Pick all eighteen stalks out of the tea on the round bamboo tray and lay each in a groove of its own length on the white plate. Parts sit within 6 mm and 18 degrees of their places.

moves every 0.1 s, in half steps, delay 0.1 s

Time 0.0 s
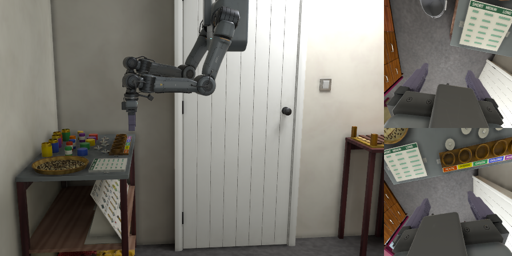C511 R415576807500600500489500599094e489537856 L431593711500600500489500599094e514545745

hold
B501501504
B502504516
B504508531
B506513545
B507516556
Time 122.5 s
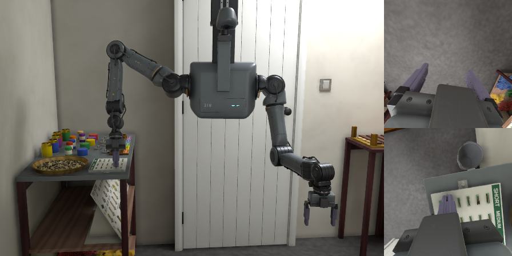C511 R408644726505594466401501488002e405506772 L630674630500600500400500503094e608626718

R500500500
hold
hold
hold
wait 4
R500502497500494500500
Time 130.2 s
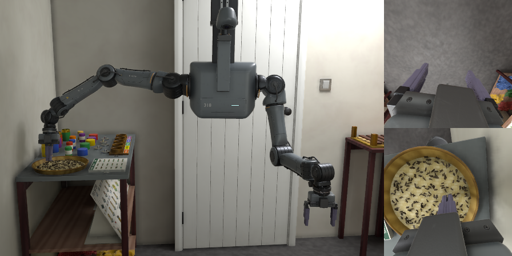C511 R324639736502596471401498486002e393536765 L630674630500600500400500503094e608626718

R618494488
R619500490499502496500
R619500490
R619500490
R618502488
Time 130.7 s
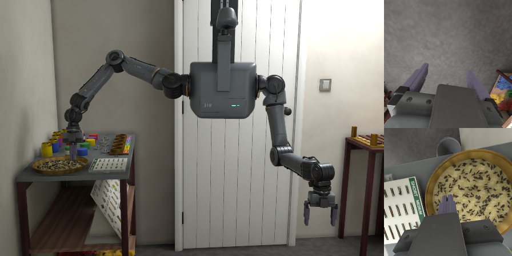C511 R356638733503596471401499488002e402518780 L630674630500600500400500503094e608626718

R618502488
R618500488499502498500
R617500491
R617502491
R613504489
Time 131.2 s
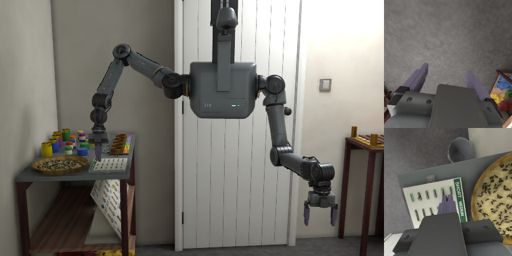C511 R388638730503596471401499489002e409510789 L630674630500600500400500503094e608626718

R600508491502502499500e505502511
R584514493
R562524494
R542530496
R519520499
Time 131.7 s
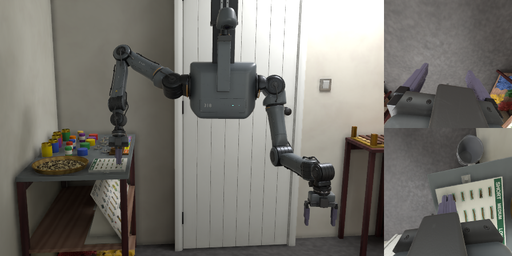C511 R412642728503596472401500490002e410511790 L630674630500600500400500503094e608626718

hold
R500500500
R500500500
hold
hold
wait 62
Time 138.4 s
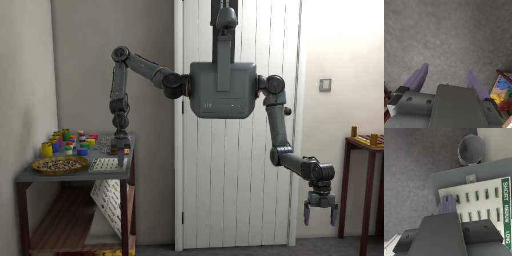C511 R413644728503596471401500490002e408513789 L630674630500600500400500503094e608626718

hold
hold
hold
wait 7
R499504498
R499508498500500500510
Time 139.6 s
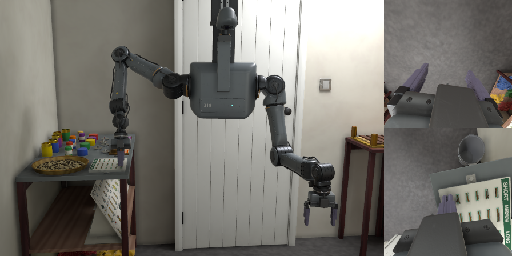C511 R413644728503596472401500490002e408513789 L630674630500600500400500503094e608626718

R500506497500500500508
hold
R500500500
hold
R499492498
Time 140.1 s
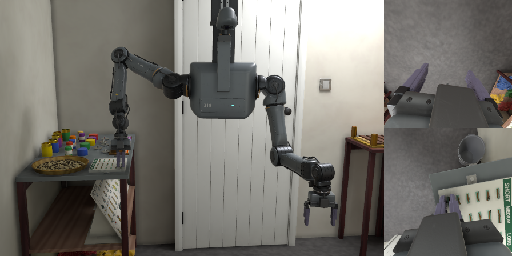C511 R413645728503596472401500490010e407514788 L630674630500600500400500503094e608626718

R496482495500500500519
R491472492
R487462485500500500538
R483456477
R480454473
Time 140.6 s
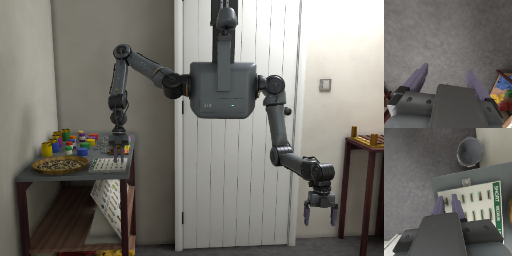C511 R411638725503596471401500490028e410510790 L630674630500600500400500503094e608626718

R477456472
R477460472
R481468474
R483476477
R487484485
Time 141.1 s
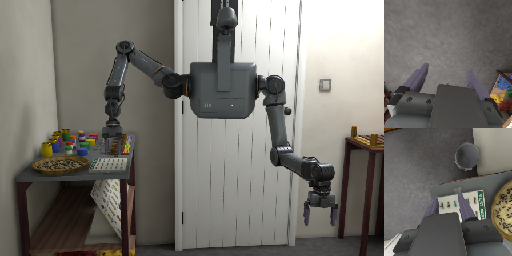C511 R406628719503596472401500490048e412506789 L630674630500600500400500503094e608626718

R491490492
hold
hold
hold
hold
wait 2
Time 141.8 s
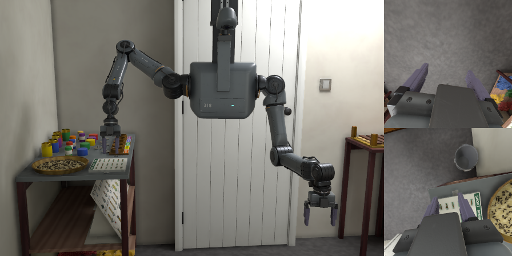C511 R404625716503596472401500490048e412505789 L630674630500600500400500503094e608626718

hold
hold
hold
hold
hold
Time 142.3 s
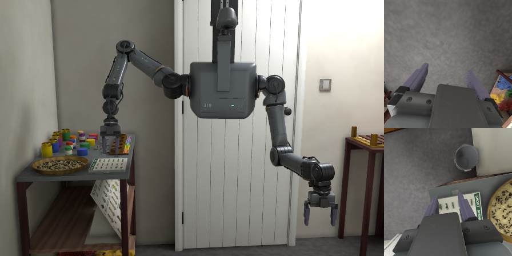C511 R404625716503596471401500490048e412505789 L630674630500600500400500503094e608626718

hold
hold
hold
hold
hold
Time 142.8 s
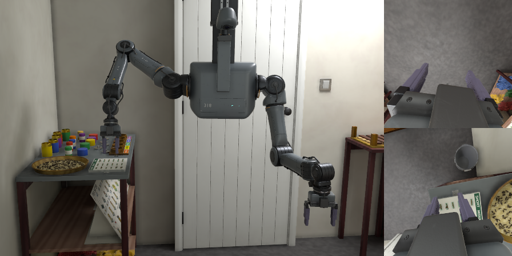C511 R404625716503596471401500490048e412505789 L630674630500600500400500503094e608626718

hold
hold
hold
hold
hold
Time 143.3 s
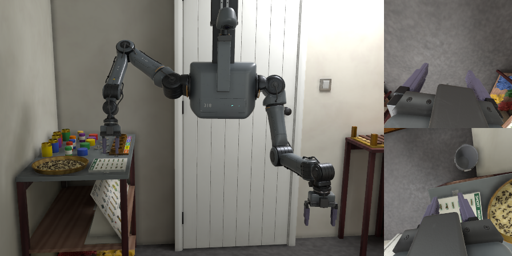C511 R404625716503596471401500490048e412505789 L630674630500600500400500503094e608626718

done
